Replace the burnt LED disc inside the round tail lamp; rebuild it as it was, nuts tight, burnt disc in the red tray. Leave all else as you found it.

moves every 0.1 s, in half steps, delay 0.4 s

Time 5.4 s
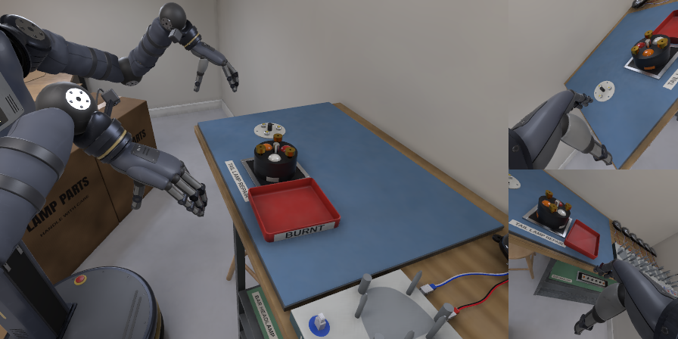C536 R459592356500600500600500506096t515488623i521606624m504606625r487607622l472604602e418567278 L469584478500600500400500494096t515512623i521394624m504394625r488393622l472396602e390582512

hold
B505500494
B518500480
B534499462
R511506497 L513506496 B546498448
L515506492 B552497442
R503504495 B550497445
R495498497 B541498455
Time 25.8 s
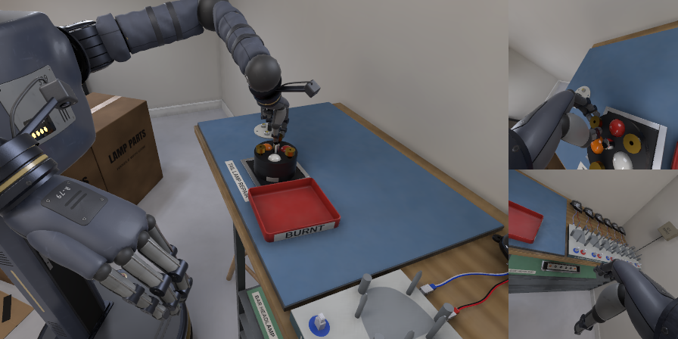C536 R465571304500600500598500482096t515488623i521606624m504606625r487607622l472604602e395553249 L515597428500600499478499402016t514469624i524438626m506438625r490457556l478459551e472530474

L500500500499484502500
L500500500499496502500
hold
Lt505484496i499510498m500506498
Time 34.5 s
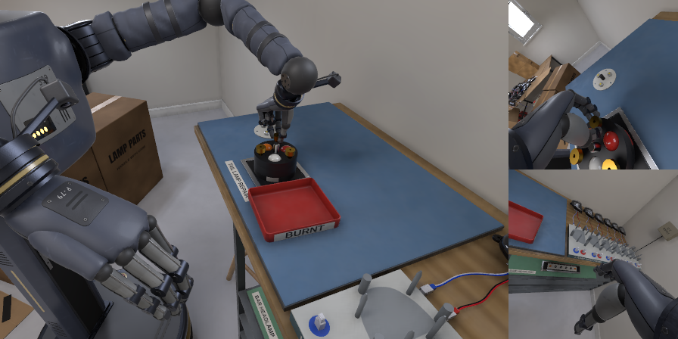C536 R465571304500600500598500482096t515488623i521606624m504606625r487607622l472604602e395553249 L515597428501600500537500407017t514469624i524438625m506437625r490457556l478458551e475524460

L500500500500512500500t500502500i500498500m500498500e497492501
L500500500500528500500t500503500i500497500m500497500
L500500500500556500500t500503500i500496500m500496500
L499500502500582500500t500503500m500498500e482476534
L499500502500598500500r500501502l500501501
L497498501500604500500t501501500r500502506l501502505
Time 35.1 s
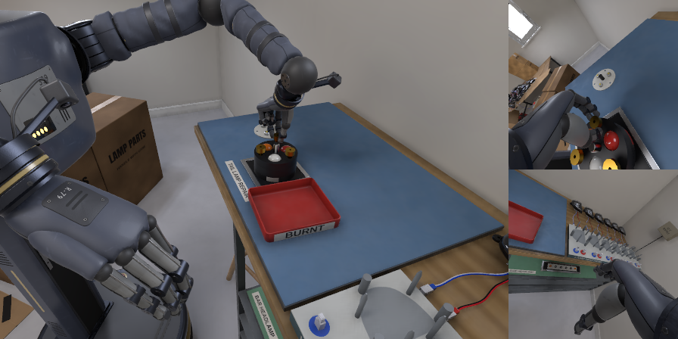C536 R465571304500600500598500482096t515488623i521606624m504606625r487607622l472604602e395553249 L515597428500600500533500406020t514471624i524436625m506435626r490457556l478458551e475524460

L497500501500604500500r500501504l500502504
L499500502498602499500r500503504l501501506e460512585
L500500500498602499500r500502504
L500500500500604500500l501500504e447534594
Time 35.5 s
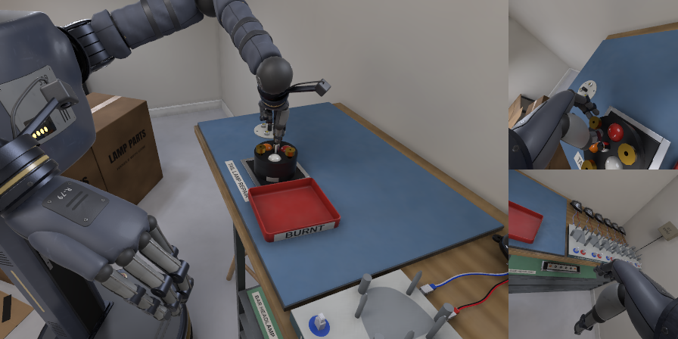C536 R465571304500600500598500482096t515488623i521606624m504606625r487607622l472604602e395553249 L515597428500600500479500402027t514474624i524432625m506432626r490457556l478458551e472519467

L499500502500604500500l500500502
L499500502498602499500r500499501
L501498503498594499500r500499501
L501500503498584499500r500499501
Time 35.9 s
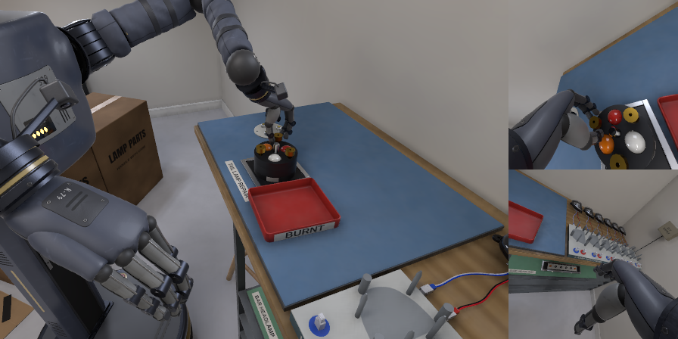C536 R465571304500600500598500482096t515488623i521606624m504606625r487607622l472604602e395553249 L515597428500600500417499445027t515474624i524432625m506432626r490461563l479461557e464521484

L502500501498578499500e470508527
L502500501500574500500r500500501
L504498502500570500500e492518511
L502500501498568499500e500542509
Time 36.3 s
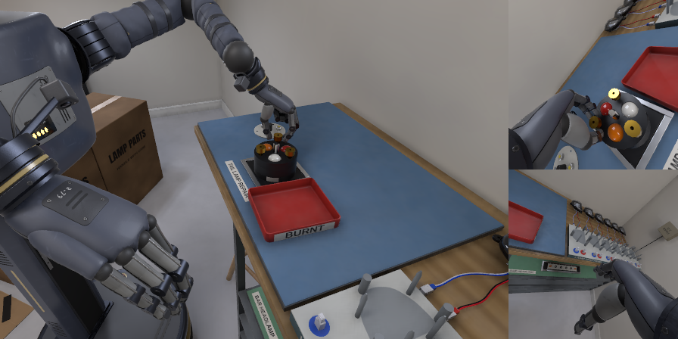C536 R465571304500600500598500482096t515488623i521606624m504606625r487607622l472604602e395553249 L515597428499600501401499516027t515474624i524432625m506432626r490460565l479461559e452528500

L501500503498572499500e508546502
L501502503500574500500
L500500500500578500500
L501500498500588500500
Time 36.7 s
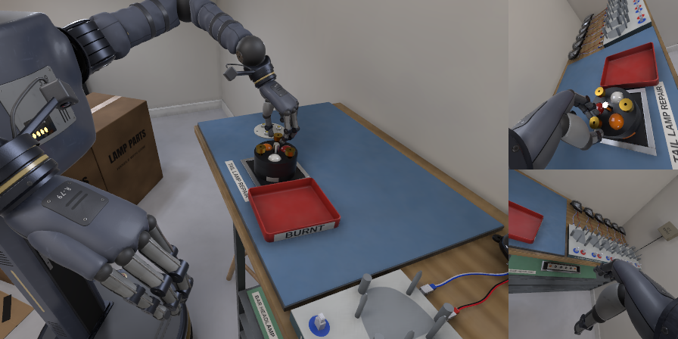C536 R465571304500600500598500482096t515488623i521606624m504606625r487607622l472604602e395553249 L515597428500600501425499566027t515474624i524432625m506432626r490460566l479461559e448531504

L501500498500596500500
L501500498500602500500
L500500500501604498500e562506429
L498502499500604500500m501499500
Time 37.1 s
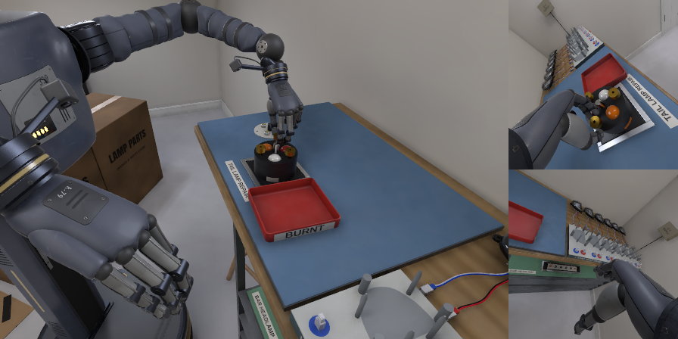C536 R465571304500600500598500482096t515488623i521606624m504606625r487607622l472604602e395553249 L515597429500600500469499595027t515474624i524432625m506432626r490460566l479461559e451538503

L496504498500606500500e556498414
L499504497503606499500m501496501
L503498499504604497500
L500500500503604499500m500499500e533494425
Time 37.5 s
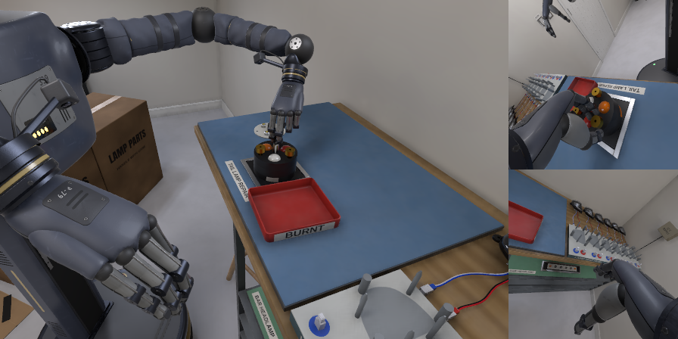C536 R465571304500600500598500482096t515488623i521606624m504606625r487607622l472604602e395553249 L516597429500600500541500591026t515474624i524432625m505435625r490460566l479461559e463541491

L499500502503600499500m500501500
L499500502503584499500e516476452
L501500503503562499500
L502498501501532498500
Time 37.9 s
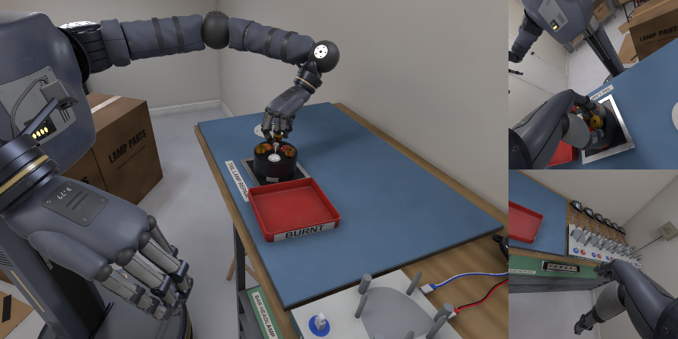C536 R465571304500600500598500482096t515488623i521606624m504606625r487607622l472604602e395553249 L515597428500600499593500537028t515474624i524432625m507431626r490460566l479461559e474542473

L500500500501510498500
hold
hold
Lt500495500i499505500m500506500
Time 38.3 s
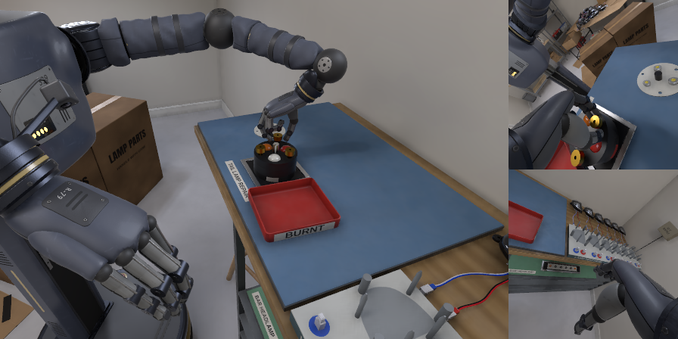C536 R465571304500600500598500482096t515488623i521606624m504606625r487607622l472604602e395553249 L515597428500600499597500477027t515474624i524432625m507432626r490460566l479461559e477538463

L500500500500498500500
Lt500495500i500505500m500506500
L502500501500496500500t500496500i500499500m500500499
Lt500496499i500503499m500503498
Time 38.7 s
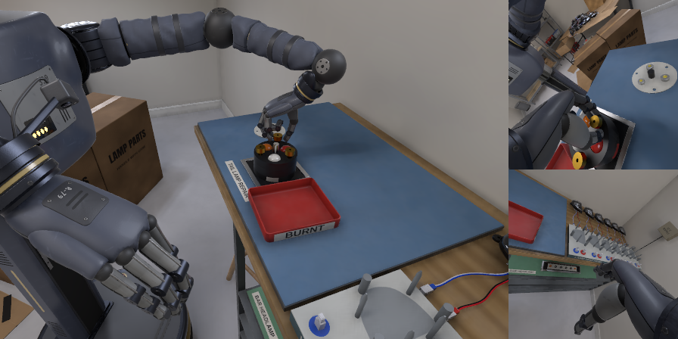C536 R465571304500600500598500482096t515488623i521606624m504606625r487607622l472604602e395553249 L515597428500600500596500472027t515474624i524432625m507432626r490460566l479461559e477538463

L500502500500496500500t501490497i499506498m499507497r500500498l500500498e500496500
L500500500500484500500t502485495i499510497m499511496r500500497e498494504
L500500500500464500500t502485495r500500497l501500497
L499500502500432500500t502485495i498510498r500500497
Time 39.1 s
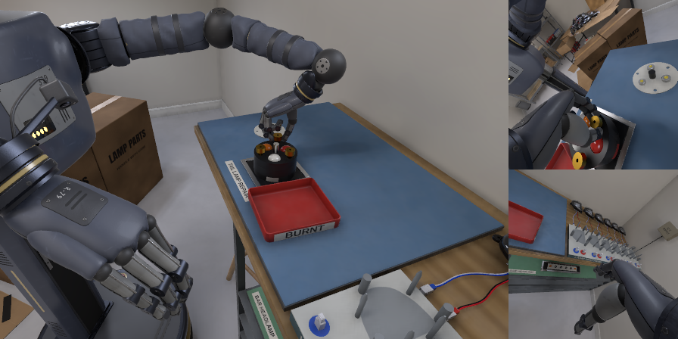C536 R465571304500600500598500482096t515488623i521606624m504606625r487607622l472604602e395553249 L515597428500600500596500474019t515470625i524435626m507436626r490460566l479461559e477538463

L499498502500406500500r500500497l501499498e481508553
L501498503500392500500t502487496i498508498m500507498r500500497l501500498
L499500502500390500500t502485495m500508497r500500497l500500498e461502583
L499500502498388499500t502484495i498509497l500500498
